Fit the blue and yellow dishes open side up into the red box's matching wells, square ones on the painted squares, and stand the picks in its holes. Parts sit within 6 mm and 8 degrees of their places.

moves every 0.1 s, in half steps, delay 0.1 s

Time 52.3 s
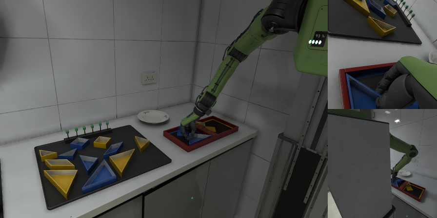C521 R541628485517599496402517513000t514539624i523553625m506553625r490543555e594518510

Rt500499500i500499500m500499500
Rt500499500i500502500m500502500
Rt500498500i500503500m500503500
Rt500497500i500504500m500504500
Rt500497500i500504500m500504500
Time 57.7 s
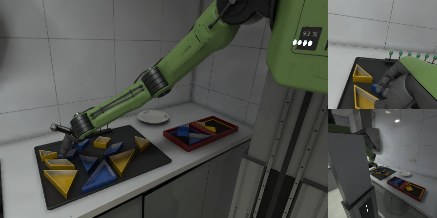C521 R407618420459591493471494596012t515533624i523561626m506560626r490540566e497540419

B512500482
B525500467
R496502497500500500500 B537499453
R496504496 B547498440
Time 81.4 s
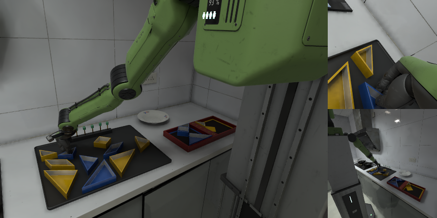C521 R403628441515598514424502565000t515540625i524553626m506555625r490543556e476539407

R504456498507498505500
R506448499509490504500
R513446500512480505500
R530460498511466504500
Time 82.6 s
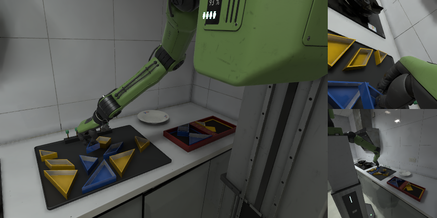C521 R432615437500596527400500500000t515540624i524553626m506555625r490543556e509519440

R600494481492452479500
R581490484495456480500
R563488486496462484500
R542488490499468489500
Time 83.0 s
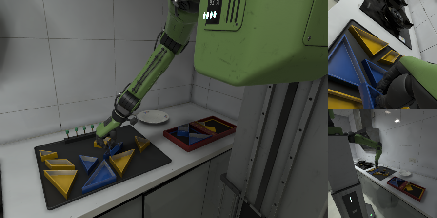C521 R452615432505597523407513466000t515540624i524553626m506555625r490543556e511505447

R527490495500476491500
R514494497500486496500i498493497
hold
hold
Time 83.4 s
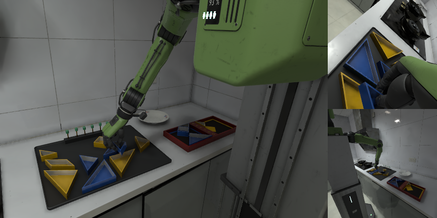C521 R458613431507597524415518450000t515540625i524553625m506555625r490543556e508499449

hold
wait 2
R498500501
hold
hold
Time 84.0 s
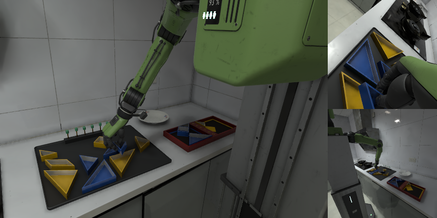C521 R458613431506597524415518450000t515540625i524553625m506555625r490543556e508498449

hold
B497500504
B487500515
B474499531
B460498547
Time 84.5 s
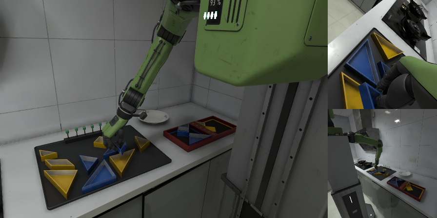C521 R458613430506597524416518449000t515540625i524553625m506555625r490543556e508498449

R505496502 B449497559
R504498500 B441497566
B438496571
B437496573
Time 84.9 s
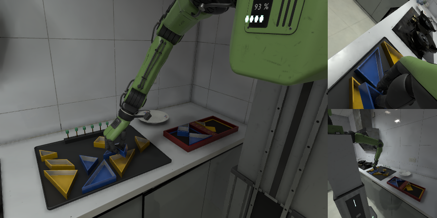C521 R463613423502597524427518434000t515540625i524553625m506555625r490543556e508498451

R497500499 B440496570
B446497562
B456497552
B468498537
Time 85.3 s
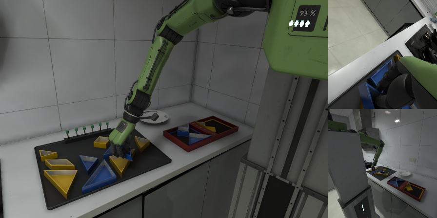C521 R468613418497597524440518422000t515540625i524553625m506555625r490543556e507498453

R497502499 B482499520
B491499503
R497502499 B489499491
B476500478
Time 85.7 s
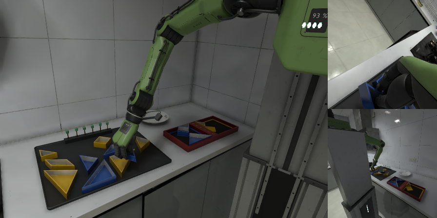C521 R470613417496597524445518418000t515540625i524553625m506555625r490543556e507498454

B462501466
R510498511 B450501456
B442502450
B436503444
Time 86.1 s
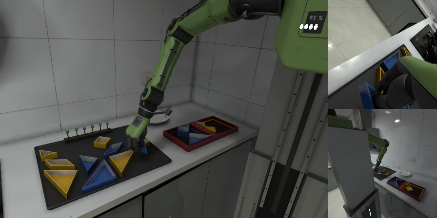C521 R483613436498597525439518423000t515540625i524553625m506555625r490543556e523498471

R499500498 B436503443
B438503447
B444503451
B453502458
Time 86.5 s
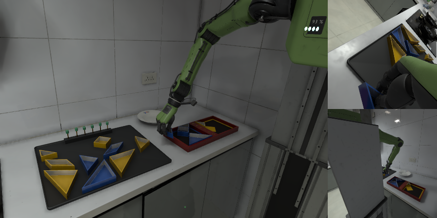C521 R517613476502597524427518434000t515540625i524553625m506555625r490543556e566499505

B465502470
R495498494 B478501482
R494498492
hold
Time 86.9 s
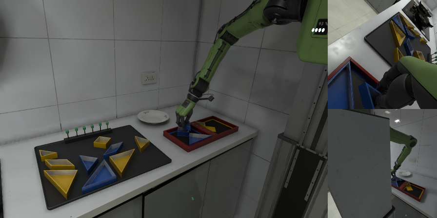C521 R534613491503597524422517440000t515540625i524553625m506555625r490543556e581499514

hold
hold
hold
hold
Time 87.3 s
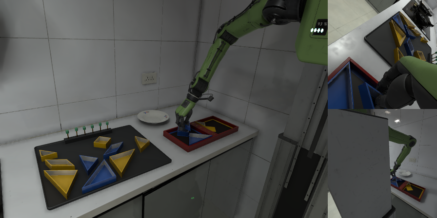C521 R533613490504597524422518440000t515540625i524553625m506555625r490543556e580498514

hold
hold
R496512500496504504500
R492526502491508509500
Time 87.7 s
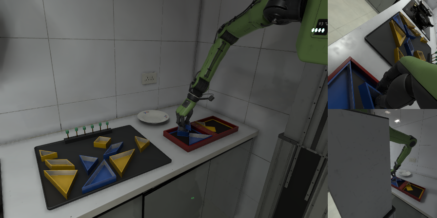C521 R534613490504597524422518440000t515540625i524553625m506555625r490543556e580498514

R496534500488510513500
R497536495488510513500
R499534494491508509500
R501530497496504509500
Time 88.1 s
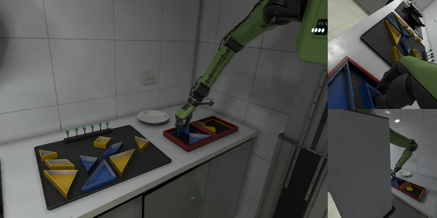C521 R532619490498599517417508444000t515540625i524553625m506555625r490543556e589509511

R500528500497500508500
R503526501497500508500
R503520501498500505500
R504516500
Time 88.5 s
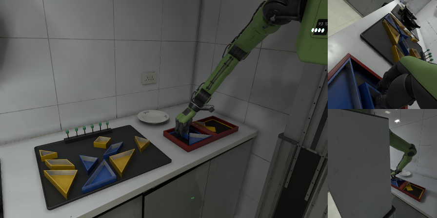C521 R532625490493599514416501445000t515540625i524553625m506555625r490543556e595517507

R504510500
R506506504
R504504504500500500500
R504504503
